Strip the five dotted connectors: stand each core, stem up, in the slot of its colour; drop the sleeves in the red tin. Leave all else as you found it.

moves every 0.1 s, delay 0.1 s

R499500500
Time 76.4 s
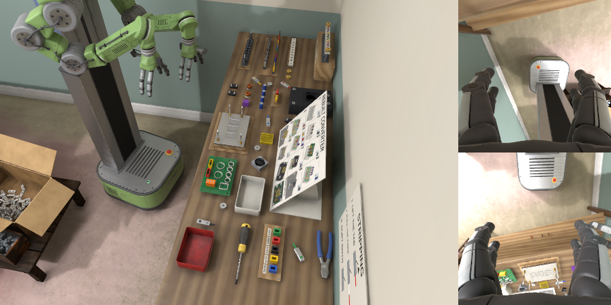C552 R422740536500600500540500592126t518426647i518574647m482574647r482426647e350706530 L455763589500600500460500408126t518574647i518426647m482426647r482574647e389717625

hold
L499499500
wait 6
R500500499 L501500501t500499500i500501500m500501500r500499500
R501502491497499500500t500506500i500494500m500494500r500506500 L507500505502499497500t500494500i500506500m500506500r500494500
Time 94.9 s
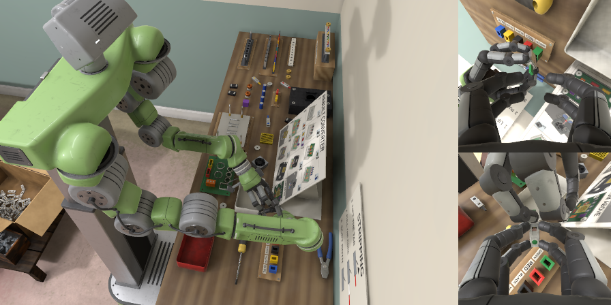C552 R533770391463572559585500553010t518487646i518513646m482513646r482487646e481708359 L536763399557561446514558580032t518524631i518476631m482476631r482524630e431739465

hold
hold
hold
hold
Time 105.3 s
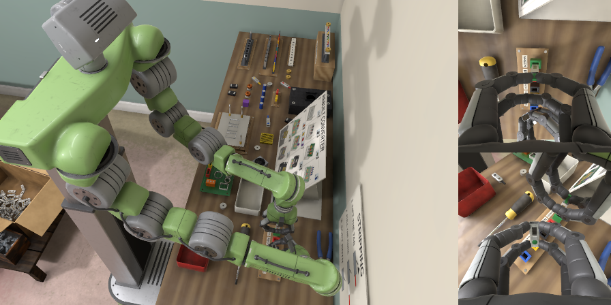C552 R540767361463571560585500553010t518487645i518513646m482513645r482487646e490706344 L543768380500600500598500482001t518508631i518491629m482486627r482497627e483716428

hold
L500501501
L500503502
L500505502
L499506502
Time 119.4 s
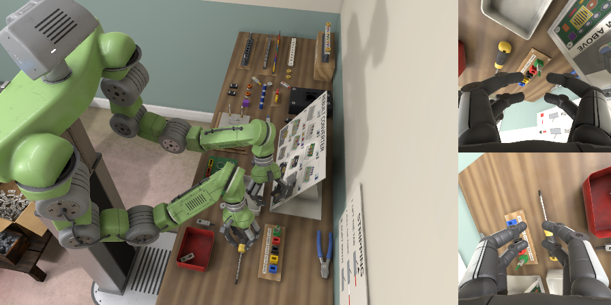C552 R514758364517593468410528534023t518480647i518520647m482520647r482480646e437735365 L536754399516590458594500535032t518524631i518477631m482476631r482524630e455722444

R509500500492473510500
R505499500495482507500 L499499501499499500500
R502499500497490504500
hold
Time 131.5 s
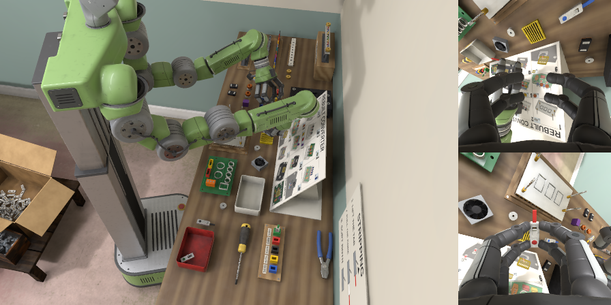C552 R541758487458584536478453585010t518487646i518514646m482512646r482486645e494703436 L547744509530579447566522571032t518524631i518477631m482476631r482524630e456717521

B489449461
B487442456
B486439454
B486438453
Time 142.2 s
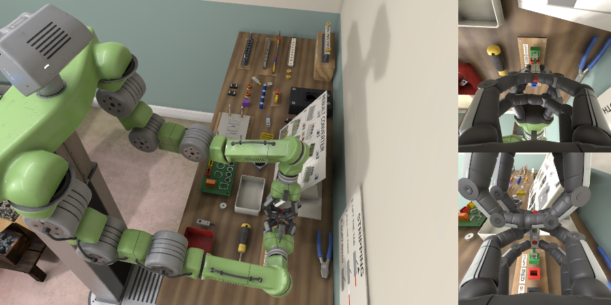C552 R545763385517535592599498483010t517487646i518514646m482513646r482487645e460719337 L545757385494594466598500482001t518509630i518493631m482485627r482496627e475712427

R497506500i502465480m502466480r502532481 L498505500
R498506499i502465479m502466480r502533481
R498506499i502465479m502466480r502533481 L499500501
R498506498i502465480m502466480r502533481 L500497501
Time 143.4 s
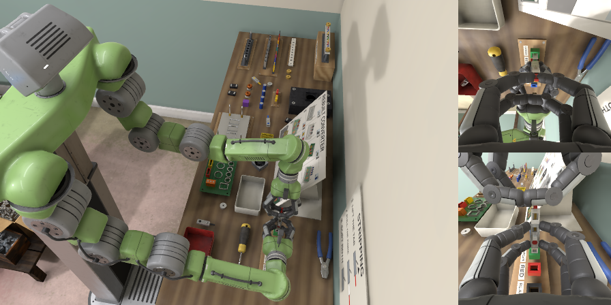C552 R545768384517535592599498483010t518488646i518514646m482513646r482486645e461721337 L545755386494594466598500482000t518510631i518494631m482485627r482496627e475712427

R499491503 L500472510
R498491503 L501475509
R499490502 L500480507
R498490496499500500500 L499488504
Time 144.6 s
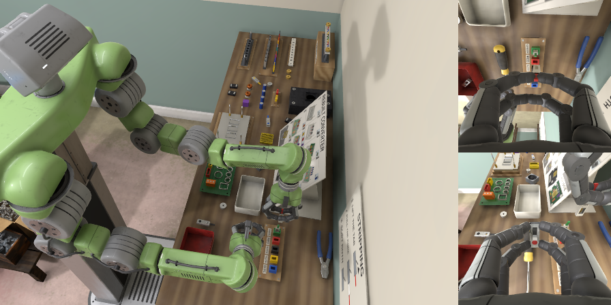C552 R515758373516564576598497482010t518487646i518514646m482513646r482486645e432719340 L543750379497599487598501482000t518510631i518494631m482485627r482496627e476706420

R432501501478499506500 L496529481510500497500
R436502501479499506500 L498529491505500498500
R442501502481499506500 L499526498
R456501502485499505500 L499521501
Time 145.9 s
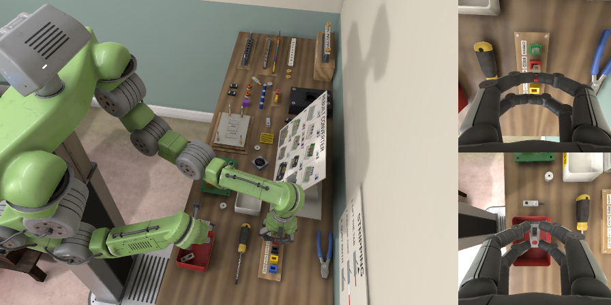C552 R477759372508590542598500482010t519488646i518514646m482513646r482486645e397722345 L542768372500600500598500482000t518510631i518494631m482485627r482496627e475713411

hold
R500500501 L500499501
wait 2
R499499501
hold
R499500501
R499505501e501507500 L497501501e501499500
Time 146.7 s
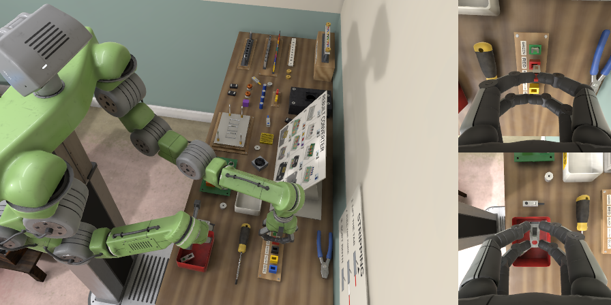C552 R477759372508590542598500482010t519488646i518514646m482513646r482486645e398722345 L542768372500600500598500482000t518510631i518494631m482485627r482496627e475713411

R499511501e501506500 L496504501e498503500
R498522502 L496505500
R498529502t500519491i500470484m500471485r500527486 L498505500
R499527502t500508497i500488495m500488495r500511496 L499507501
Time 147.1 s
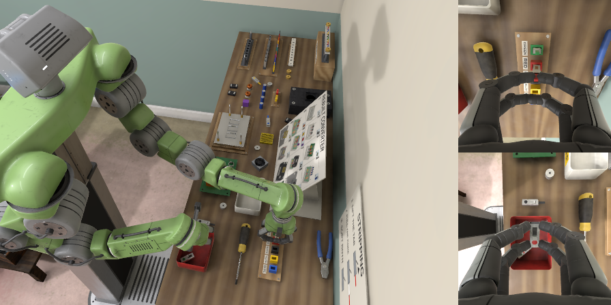C552 R477764372507590542598500482010t519488646i518514646m482513646r482486645e397725345 L541770372500600500598500482000t518510631i518494631m482485627r482496627e475714411

R499518501t500499500i500500501m500500501r500500501 L499509501
R499509501t500499500i500501500m500501500r500499500 L499511501
Rt500499500i500502500m500502500r500499500 L499510501
Rt500499499i500502499m500502499r500499499 L499506501
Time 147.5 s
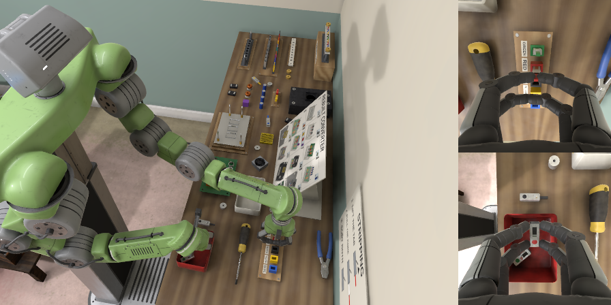C552 R477773373507590542598500482014t519485646i518516647m482515647r482484646e396728345 L541774372500600500598500482000t518510631i518494631m482485627r482496627e474716411

Rt500497499i500503499m500503499r500497499
hold
R499500500t500498500i500502500m500502500r500498500
Rt500498501m500502501r500499501
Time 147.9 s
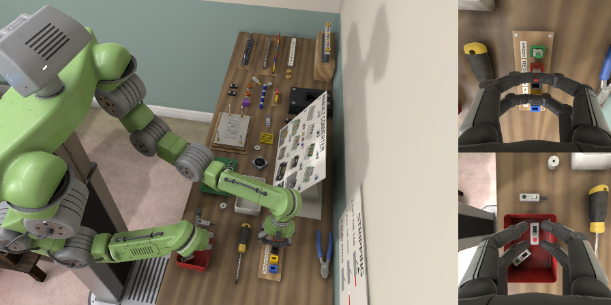C552 R477773373508590542598500482019t519483645i518518646m482517646r482482645e396728345 L541775373500600500598500482000t518510631i518494631m482485627r482496627e474717411

Rr500499501
hold
Rt500499500i500501500m500501500
Rt500499500 Lt500488491i500519485m500511494r500488491
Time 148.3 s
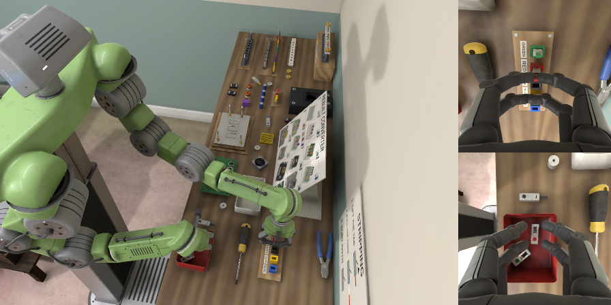C552 R477773373508590542598500482023t519481646i518519646m482519647r482481646e396728345 L541775372500600500598500482000t518510631i518494631m482485627r482496627e474717411

Lt500495497i500508495m500505498r500495497
Lt500501500i500500501m500500501r500501500
Lt500501500i500499500m500499500
Lt500502500i500498500m500498500r500502500
Lt500502499i500498499m500498499r500502499
Rr500499500 Lt500505499i500494499m500495500r500506500
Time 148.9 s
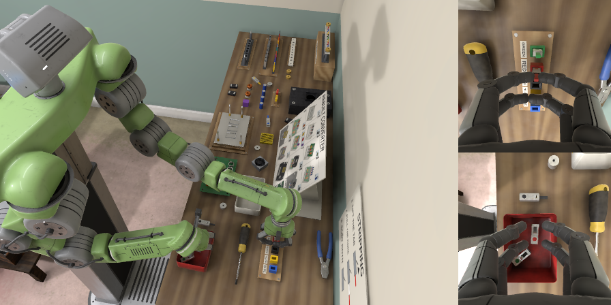C552 R477773373508590542598500482024t519480646i518520646m482520647r482481646e396728345 L541775372500600500598500482004t518512632i518492632m482483628r482498627e474717411

Lt500510499i500486499m500489502r500519502
Lt500511501i500485500m500486505r500523504
Li500489500m500489503r500519503
Lt500503501m500495501r500511502
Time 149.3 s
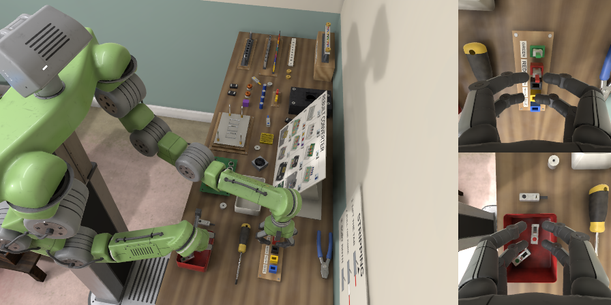C552 R477773373508590542598500482024t519480646i518520646m482520647r482480646e396728345 L541775372500600500598500482024t518521631i518481631m482474629r482512629e474717411

Lm500500499r500505501
Lt500499499m500503500
Lm500504500
R499498501 Lt500500499m500505500r500501500
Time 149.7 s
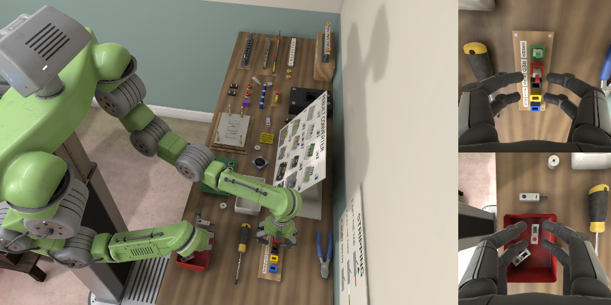C552 R477773373508590542598500482024t519480646i518520646m482520647r482480646e396728345 L541775372500600500598500482032t518524632i518476631m482470630r482523630e474717411

R499492501499496498500 Lm500505500
R499484501498491496500e505503500 Le501499500
R499472502497482492500 Lm500502500
R497462504496473487500t500497500i500503500m500503500r500497500
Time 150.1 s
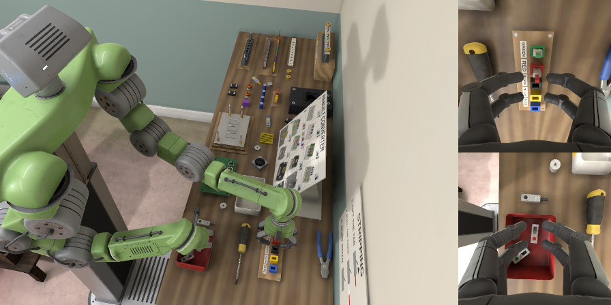C552 R477770373508591541599497488024t519480646i518520646m482520647r482480646e396729345 L541775372500600500598500482032t518524631i518476631m482475631r482524631e474716411

R494462508496467482500t500492500i500508500m500509500r500492500 L499498501
R492469512497464478500t500492500 L499497501
R490479516497463475500i500506500m500506500 L498493500
R488487518497464474500 L499489500
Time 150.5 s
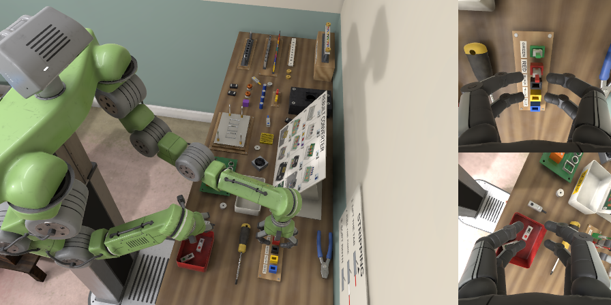C552 R475755376513590541591473532036t519474646i518526646m482526647r482474646e396728345 L541775373500600500598500482032t518524631i518476631m482476630r482524631e474716411

R488491519496464473500 L499486501500499500500
R490493518495464473500 L499483502499499500500
R492494518493464474500 L499480505497497500500
R493496518491465475500 L499479508495495501500
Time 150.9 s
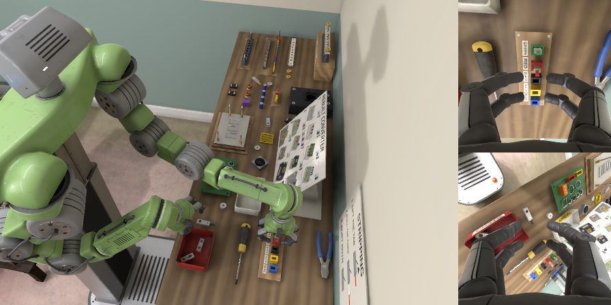C552 R471750383525585545545448573041t519472646i518528646m482528647r482472646e389735343 L541769373500600499598499483032t518524631i518476631m482476630r482524631e474714411

R496499518488465476500 L499480512492492501500
R498501518486465477500 L499483514490489501500
R500502517484465479500 L498487517488488502500
R502503516483465480500 L498490518487487503500
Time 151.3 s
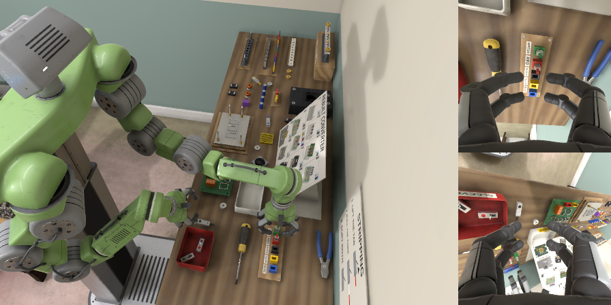C552 R470750390532583547484456589041t519472646i518528646m482528647r482472646e390741340 L541761376501599489600499494032t518524631i518476631m482476630r482524631e472713417

R504504515482464481500 L499492518487487503500
R505506515482464483500 L499492517487487504500
R505506514481464485500 L498492518487488505500
R504505512481464486500 L498492518487488505500
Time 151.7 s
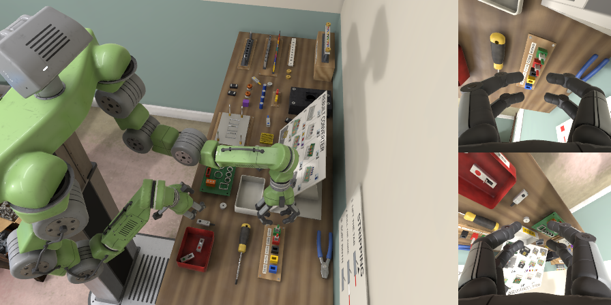C552 R472752397532585542432490572041t519472646i518528646m482528647r482472646e397745342 L541757383501595470599503513032t518524631i518476631m482476630r482524631e469715426

R504505511481463487500 L499492518487488506500
R505506509481462489500 L499492518487488506500
R505505507480462492500 L498493518487488507500
R505505505480462494500 L498493517487488508500
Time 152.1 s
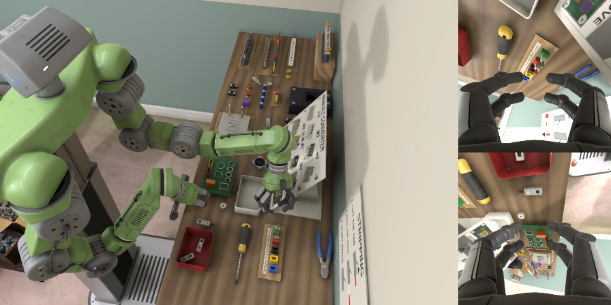C552 R474755401528590533405520524041t519472646i518528646m482528647r482472646e406746347 L540754390501588452595515529032t518524631i518476631m482476630r482524631e466716434

R506505503480462497500 L498492517487489508500
R506506501481461500500 L498492517487489508500
R505505500482461502500 L498493516487490508500
R505505499483461504500 L499493515488492508500
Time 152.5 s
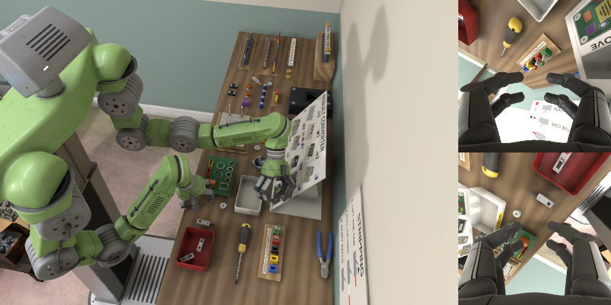C552 R476757402517597519410523463041t519472646i518528646m482528647r482472646e415741353 L540751397501577437586532540032t518524631i518476631m482476630r482524631e463717441

R505507499484461505500 L499494513490493508500
R504512498486461507500 L498495510491494507500
R503523498489462507500e510488508 L498496508493495505500
R502534498492466505500e505504505 L498497507494496504500
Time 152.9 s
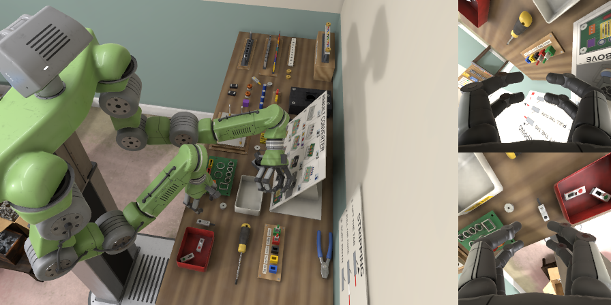C552 R479761402503600501446503416041t519472646i518528646m482528647r482472646e420729358 L540748403501566425577548543032t518524631i518476631m482476630r482524631e463716445

R500532499496475502500 L499497504496498503500
R499524499498485501500 L499498502498499502500
R499512499
hold
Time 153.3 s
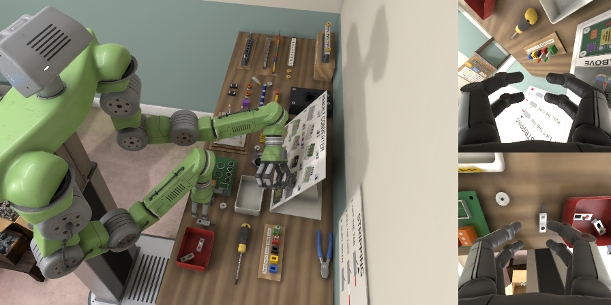C552 R479773401499600493481493402041t519472646i518528646m482528647r482472646e422732360 L540747405501562421572554543032t518524631i518476631m482476630r482524631e463716447

R498500499501500499500
hold
R499500499500500500500
hold
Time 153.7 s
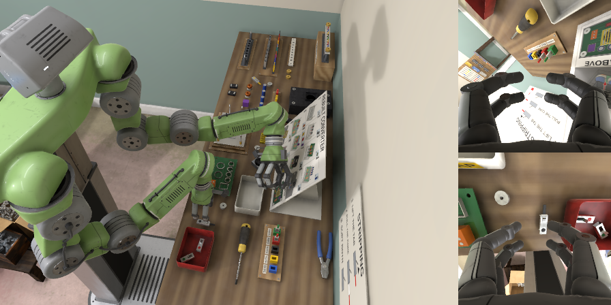C552 R479774401499600493483493402041t519472646i518528646m482528647r482472646e421733359 L540747405501561421572554543032t518524631i518476631m482476630r482524631e463716447

R499499500
hold
hold
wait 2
L498499499
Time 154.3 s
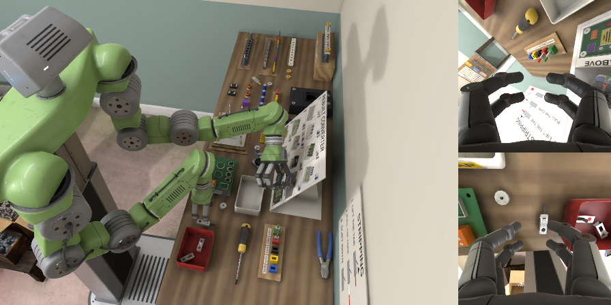C552 R479774401499600493483493402041t519472646i518528646m482528647r482472646e422733359 L540747405501562421572554543032t518524631i518476631m482476630r482524631e463716447

R499499498 L498499498
hold
hold
hold
R498505495500501500500 Le500495500
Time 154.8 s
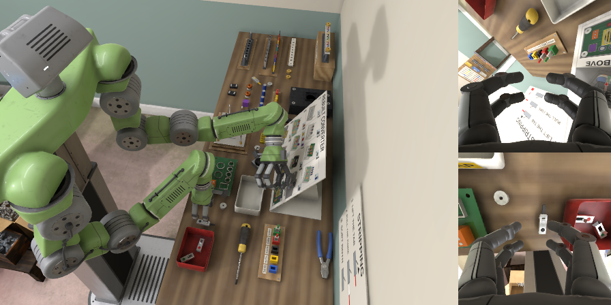C552 R479774401499600493483493402041t519472646i518528646m482528647r482472646e422733359 L540747405501562421572554543032t518524631i518476631m482476630r482524631e462716447

R498511492
R498518491500501500500
R498521492500502500500
R498520495
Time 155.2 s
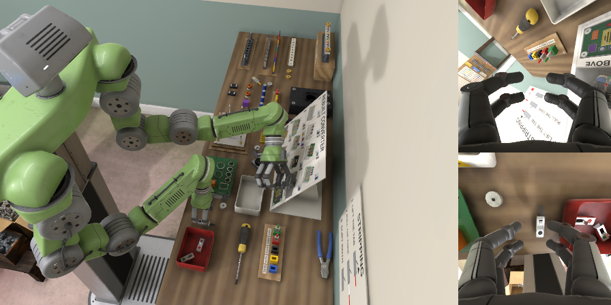C552 R479778399499600493482493402041t519472646i518528646m482528647r482472646e420736358 L540747405501562421572554543032t518524631i518476631m482476630r482524631e462715447

R499515498t500502500i500498500m500497500r500502500
R499508500t500504500i500496500m500495500r500504500
R499503501501500499500t500504500m500495500r500504500
R499503500502500499500t500504500i500496500m500495500r500504500
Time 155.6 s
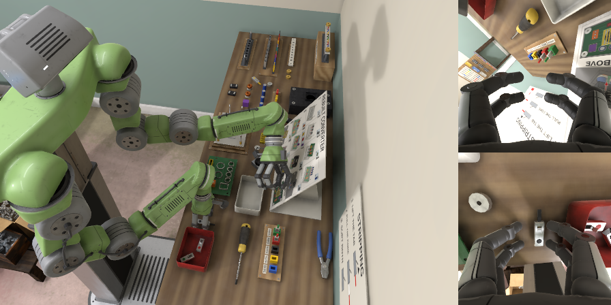C552 R479785398498600493480493402038t519473646i518527646m482526647r482473646e419739357 L540747405501562421572554543032t518524631i518476631m482476630r482524631e462715447

R499503499503500499500t500504501i500496501m500495500r500504501
R499503498504500499500t500504501i500496501m500495500
R498503498504500500500t500504500i500495500m500495500r500504501
R498503498502500500500t500506500i500494500m500495500r500505500
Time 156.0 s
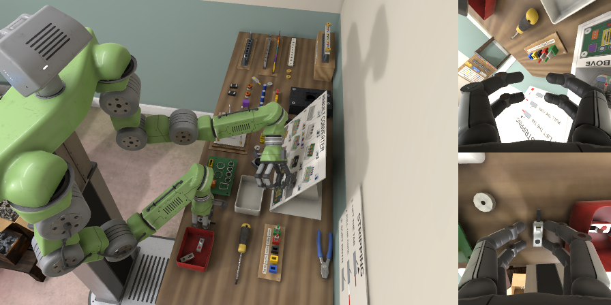C552 R479785398500600498480498402029t518478647i518523647m482521647r482478646e418741355 L540747405501562421572554543032t518524631i518476631m482476630r482524631e462715447

Rt500506500i500494500m500495500
Rt500505500m500495500r500506500
Rt500506500i500494500m500495500r500505500
Rt500506500i500494500m500495500r500505500
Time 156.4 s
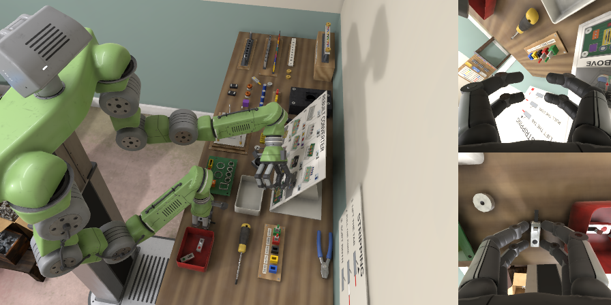C552 R479785398501600500480500402018t518484647i518519647m482516647r482482647e417741355 L539747404501562421572554543032t518524631i518476631m482476630r482524631e462715447

Rt500505500i500494500m500499500r500502500
Rt500509496i500486494m500486494r500513495
Rt500517491i500472486m500473486r500526487
Rt500524485i500462477m500463477r500536478
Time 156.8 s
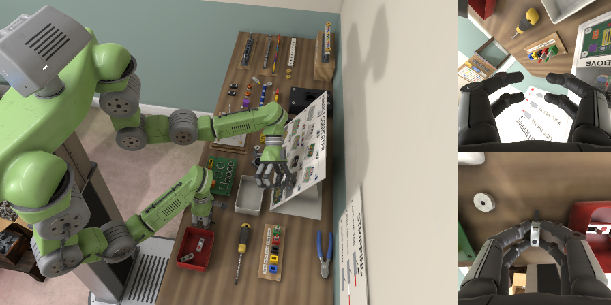C552 R479785398501600500480500402013t518488647i518517647m482514647r482484647e418741355 L539747405501562421572554543032t518524631i518476631m482476630r482524631e462715447

Ri500464479m500465479r500534480
hold
Rt500523487i500465480m500466480
hold
R498500499
R498494499501504500500
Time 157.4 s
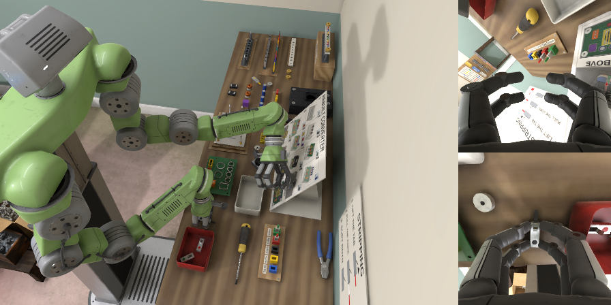C552 R479785398500600500480500402010t519489646i518515646m482513646r482486646e417741355 L540747405501562421572554543032t518524631i518476631m482476630r482524631e462715447

R499485499503511500500
R501471498506521500500
R503462497508530500500
R509463495510537501500
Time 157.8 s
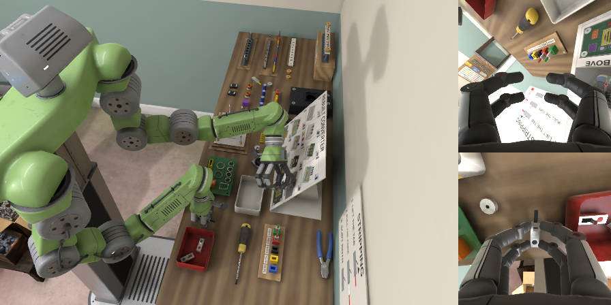C552 R479779398501600504464504407010t519489646i518515646m482513646r482486646e417738354 L540747405501561421572554543032t518524631i518476631m482476630r482524631e462715447

R516472493511540503500
R521482491512541505500
R524489490512541507500
R525492490513541508500
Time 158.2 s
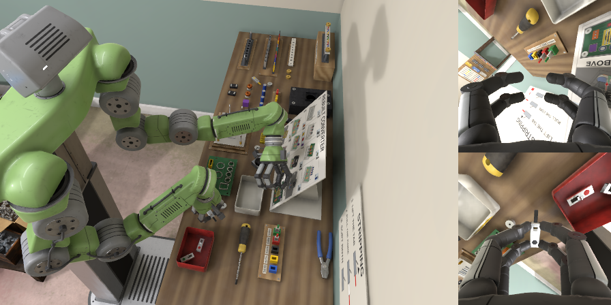C552 R486767396503598519419514443010t519489646i518515646m482513646r482486646e418732352 L539747405501562421572554543032t518524631i518476631m482476630r482524631e462715447

R525493490513540509500
R524493490513540510500
R522493490513539512500
R521494490514539514500
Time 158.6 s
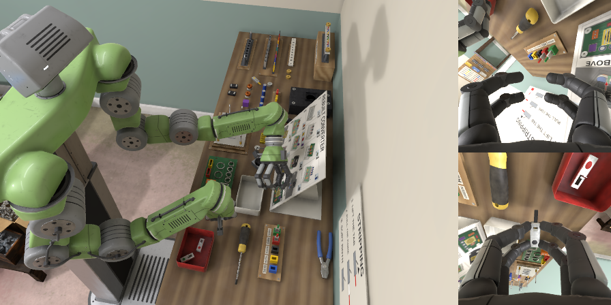C552 R497764392506594535400506501010t519489646i518515646m482513646r482486646e422729350 L540747405501562421572554543032t518524631i518476631m482476630r482524631e462715447

R521494491514538515500
R521494491514537517500
R520494491514536518500
R519495492515536520500
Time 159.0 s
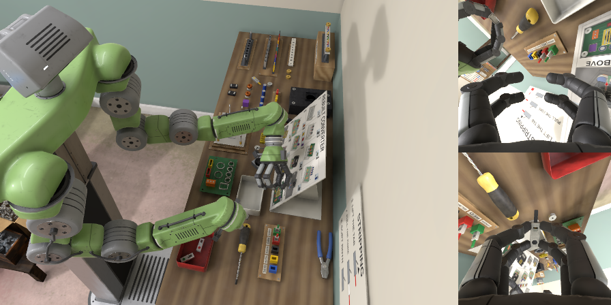C552 R506761389508587549417478552010t519489646i518515646m482513646r482486646e427726348 L540747405501562421572554543032t518524631i518476631m482476630r482524631e462715447

R519495492515535521500
R518495492515533522500
R518495492516532523500
R519494492516532525500
